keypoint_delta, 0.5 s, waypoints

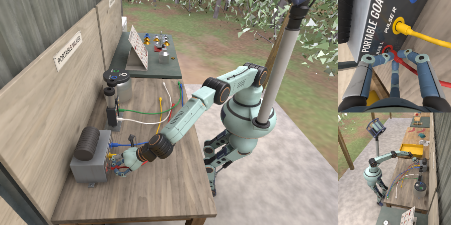R -173 719 498, -74 66 7, 66 75 -2, 12, tips 0 -10 144, 15 7 146, -13 9 145. Base. Camera 1607, 5 63 78, 100 -8 0

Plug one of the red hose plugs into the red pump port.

R518501501507507500491490501t500501500i476495486m520492489 B500500500
